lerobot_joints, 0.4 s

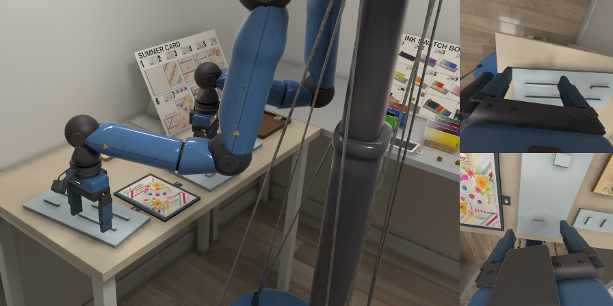R joints -34 -11 117 0 -105 29, 314 -55 94, 1 1 -100, 10 -99 -1, 94. L joints 20 1 100 0 -102 -124, 422 341 72, 0 0 -100, 97 -23 0, 94. Torso joints 766. Base. Camera -244 1160 810, 32 -82 -48, -92 -39 5
{"right_j1.pos": -34.4, "right_j2.pos": -11.1, "right_j3.pos": 116.9, "right_j4.pos": 0.1, "right_j5.pos": -105.3, "right_j6.pos": 28.5, "right_grip.pos": 100, "left_j1.pos": 20.1, "left_j2.pos": 1.5, "left_j3.pos": 100.0, "left_j4.pos": 0.0, "left_j5.pos": -101.7, "left_j6.pos": -123.7, "left_grip.pos": 100, "t1.pos": 766.0, "forward.pos": 0.0, "left.pos": 0.0, "turn_left.pos": 0.0}

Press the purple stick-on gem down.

{"right_j1.pos": -31.4, "right_j2.pos": -13.4, "right_j3.pos": 119.6, "right_j4.pos": 0.1, "right_j5.pos": -105.8, "right_j6.pos": 30.3, "right_grip.pos": 100, "left_j1.pos": 20.1, "left_j2.pos": 1.5, "left_j3.pos": 100.0, "left_j4.pos": -0.1, "left_j5.pos": -101.7, "left_j6.pos": -123.7, "left_grip.pos": 100, "t1.pos": 766.0, "forward.pos": 0.2, "left.pos": 0.1, "turn_left.pos": 0.0}
